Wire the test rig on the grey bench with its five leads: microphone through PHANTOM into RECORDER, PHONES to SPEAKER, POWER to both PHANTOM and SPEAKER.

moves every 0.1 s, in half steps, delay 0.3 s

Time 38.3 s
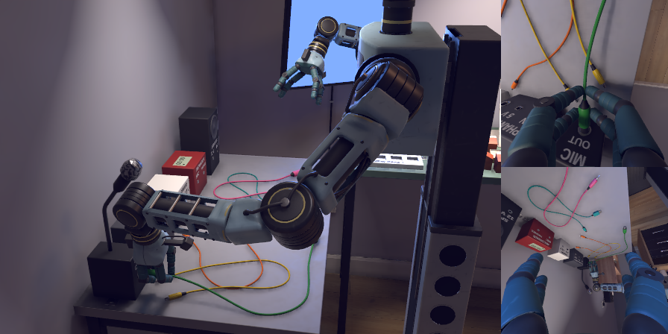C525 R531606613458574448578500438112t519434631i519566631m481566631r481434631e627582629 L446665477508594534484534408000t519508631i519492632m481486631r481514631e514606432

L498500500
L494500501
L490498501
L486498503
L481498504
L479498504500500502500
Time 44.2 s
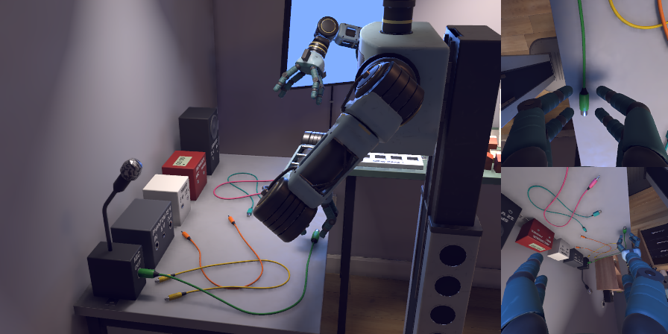C525 R531606613458574448578500438112t519434631i519566631m481566631r481434631e627582629 L535668525501600500404501529032t519524631i519476631m481476631r481524631e512615452

L502522498
L500512498
hold
hold
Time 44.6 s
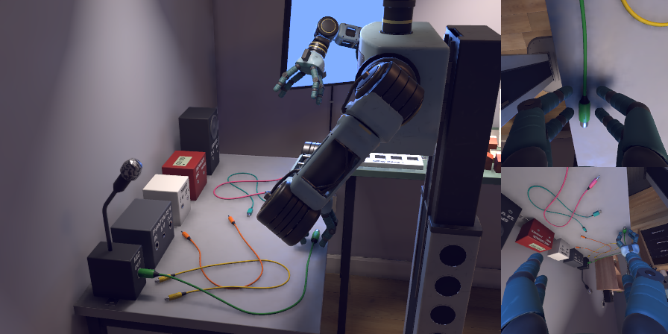C525 R531606613458574448578500438112t519434631i519566631m481566631r481434631e627582629 L535675525500600500404500528032t519524631i519476631m481476631r481524631e514616452

hold
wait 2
L500500496
hold
hold
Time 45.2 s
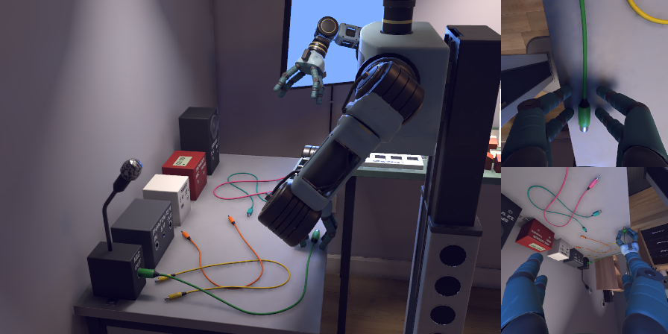C525 R531606613458574448578500438112t519434631i519566631m481566631r481434631e627582629 L535676525500600500404500528032t519524631i519476631m481476631r481524631e514616451

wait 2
L502502498t500496500i500505500m500505500r500495500
hold
L502504498t500496500m500505500r500495500
Lt500496500i500504500m500505500r500495500
Lt500496500i500504500m500505500r500495500
